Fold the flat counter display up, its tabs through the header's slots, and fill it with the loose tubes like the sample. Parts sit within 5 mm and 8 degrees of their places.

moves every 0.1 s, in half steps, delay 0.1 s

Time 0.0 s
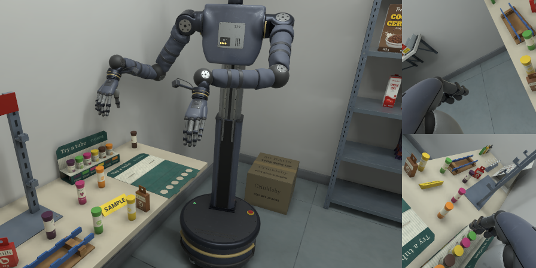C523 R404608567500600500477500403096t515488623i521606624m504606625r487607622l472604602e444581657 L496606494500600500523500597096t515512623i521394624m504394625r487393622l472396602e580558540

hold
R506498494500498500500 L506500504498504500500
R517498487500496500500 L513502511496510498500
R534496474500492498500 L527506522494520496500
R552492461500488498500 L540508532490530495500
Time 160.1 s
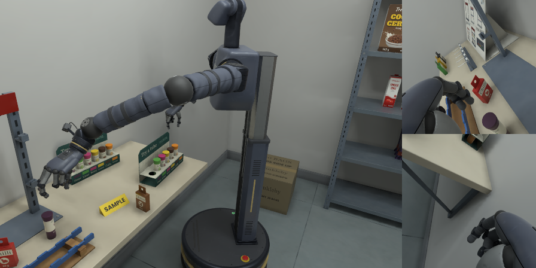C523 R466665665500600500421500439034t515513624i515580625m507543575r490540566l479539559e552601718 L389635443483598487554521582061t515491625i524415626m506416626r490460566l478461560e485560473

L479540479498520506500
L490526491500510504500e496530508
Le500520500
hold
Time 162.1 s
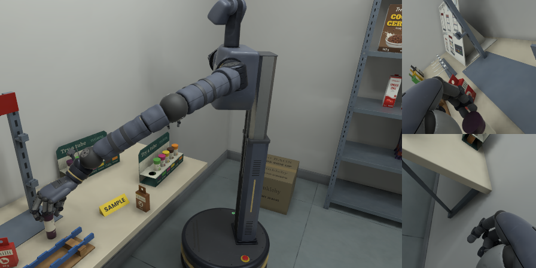C523 R466665665500600500421500439034t515513624i515580625m507543575r490540566l479539559e552600718 L385653437477597488567525570032t515479625i524432626m506433626r490460566l478461560e481574478

Lt500498499i500503499m500501499
L500500500t501493498i499504498m500502498r500499499l500500499
L500494500t501488497i499505498m500504498r500500497l501500497
L500484500t501486497i499506498
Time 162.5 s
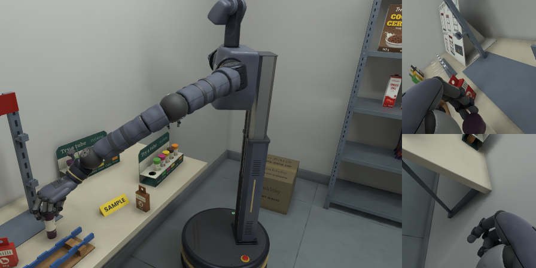C523 R466665665500600500421500439034t515513624i515580625m507543575r490540566l479539559e552600718 L385653437477597488567525570028t515478624i524435626m507435625r490460565l478461559e481574478

L500474500m500505498r500500497l501499497
L500468500r500500497l501499497
L500472500r500500497
L500480498
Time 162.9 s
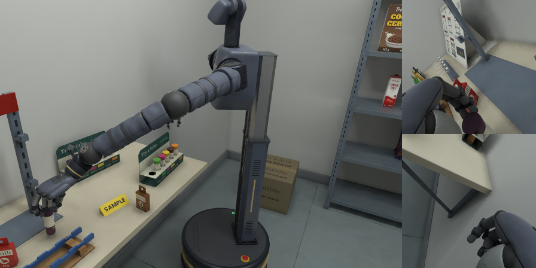C523 R466665665500600500421500439034t515513624i515580625m507543575r490540566l479539559e552600718 L385648437477597488567525570027t515477624i524435625m507435625r490460561l479460555e482571476

L500492500r500499497l500500498
L500496500
hold
Lr499499498l500499499
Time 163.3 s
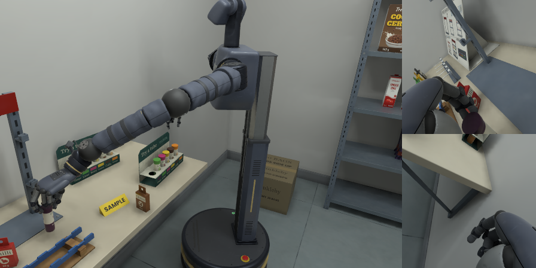C523 R466665665500600500421500439034t515513624i515580625m507543575r490540566l479539559e552600718 L385645437477597488567525570027t515477624i524435625m507435625r490459558l479460553e483569475

hold
L500492500
L502486502r500499499l500499499
L509478513500502500500
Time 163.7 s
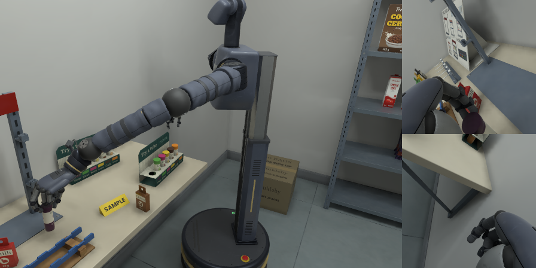C523 R466665665500600500421500439034t515513624i515580625m507543575r490540566l479539559e552600718 L385644437477597488567525570027t515477624i524435625m507435625r490459557l478459552e483569475

L519472523500504498500
L532470538500508498500
L545474555500512500500
L554478567502514500500
